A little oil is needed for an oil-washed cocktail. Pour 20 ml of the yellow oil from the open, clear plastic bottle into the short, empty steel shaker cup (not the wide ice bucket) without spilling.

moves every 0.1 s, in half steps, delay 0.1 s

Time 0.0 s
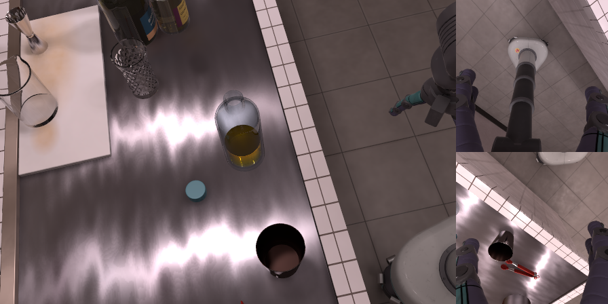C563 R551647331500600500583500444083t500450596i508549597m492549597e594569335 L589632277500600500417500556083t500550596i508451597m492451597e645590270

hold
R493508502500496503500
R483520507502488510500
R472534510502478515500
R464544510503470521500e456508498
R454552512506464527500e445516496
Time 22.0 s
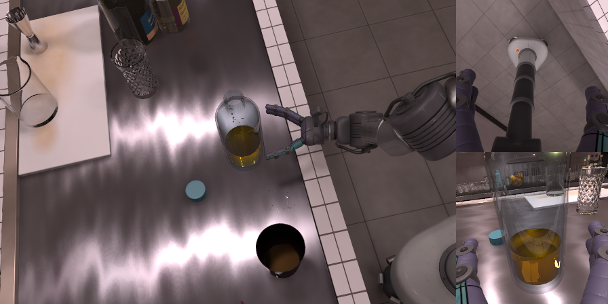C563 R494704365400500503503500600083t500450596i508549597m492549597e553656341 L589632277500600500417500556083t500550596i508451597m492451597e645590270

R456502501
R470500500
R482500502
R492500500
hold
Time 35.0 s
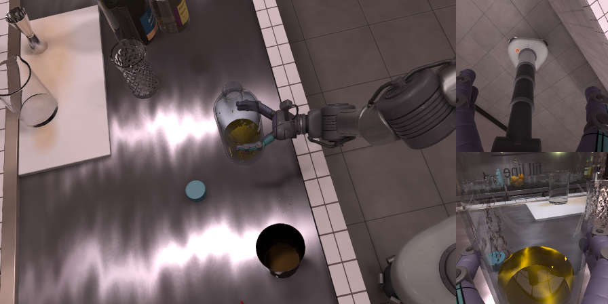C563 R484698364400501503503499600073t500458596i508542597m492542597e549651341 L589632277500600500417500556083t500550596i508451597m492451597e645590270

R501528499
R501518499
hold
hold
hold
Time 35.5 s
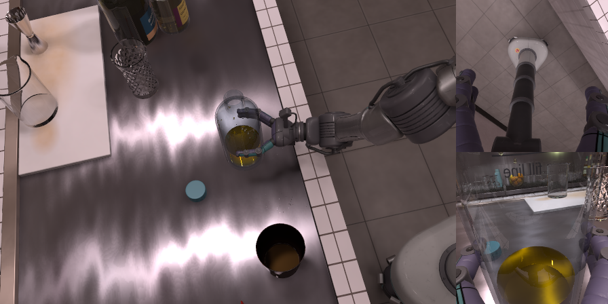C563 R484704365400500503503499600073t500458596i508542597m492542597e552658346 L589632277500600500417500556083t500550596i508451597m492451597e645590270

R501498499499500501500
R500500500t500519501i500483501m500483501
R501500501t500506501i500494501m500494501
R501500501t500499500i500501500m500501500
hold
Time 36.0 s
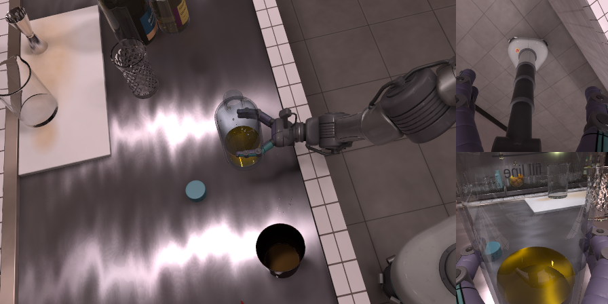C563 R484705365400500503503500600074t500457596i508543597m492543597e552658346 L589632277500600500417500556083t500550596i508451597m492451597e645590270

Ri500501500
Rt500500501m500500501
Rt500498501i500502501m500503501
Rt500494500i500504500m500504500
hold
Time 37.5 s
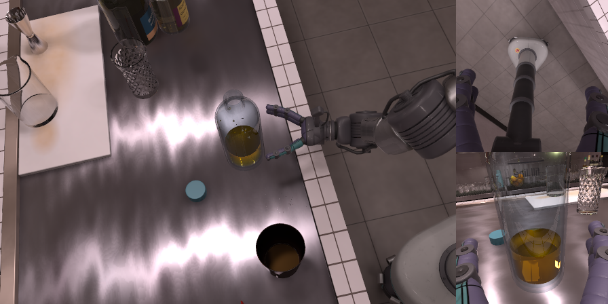C563 R502703364400500503503500600083t500449596i508549597m492549597e554654336 L589632277500600500417500556083t500550596i508451597m492451597e645590270

R539492495
R527494497
R514496499
hold
hold
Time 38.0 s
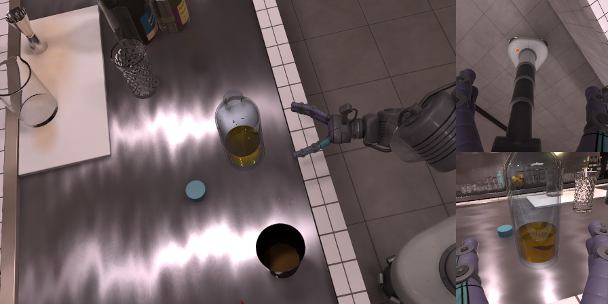C563 R510701363400500503503500600083t500449596i508549597m492549597e556654333 L589632277500600500417500556083t500550596i508451597m492451597e645590270

hold
hold
hold
hold
hold
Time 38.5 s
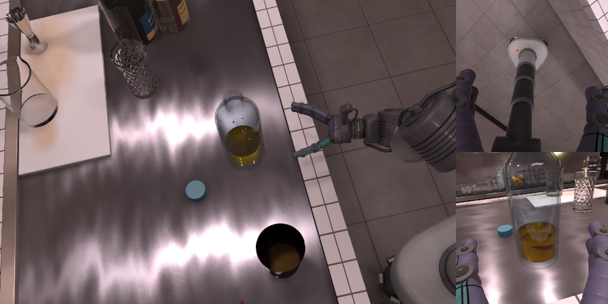C563 R510701363400500503503500600083t500449596i508549597m492549597e556654333 L589632277500600500417500556083t500550596i508451597m492451597e645590270

hold
hold
hold
hold
hold
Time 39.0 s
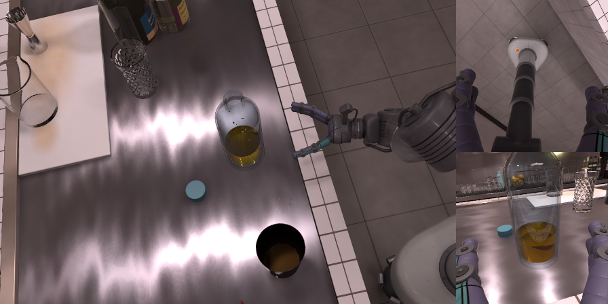C563 R510701363400500503503500600083t500449596i508549597m492549597e556654333 L589632277500600500417500556083t500550596i508451597m492451597e645590270

hold
hold
hold
hold
hold
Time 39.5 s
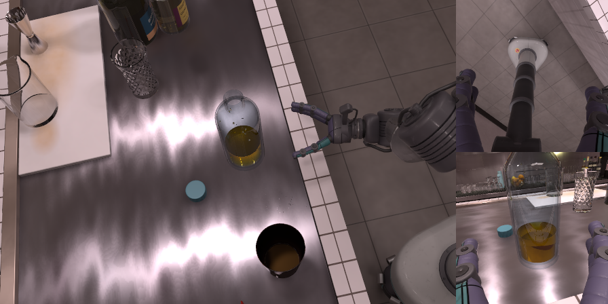C563 R510701363400500503503500600083t500449596i508549597m492549597e556654333 L589632277500600500417500556083t500550596i508451597m492451597e645590270

done
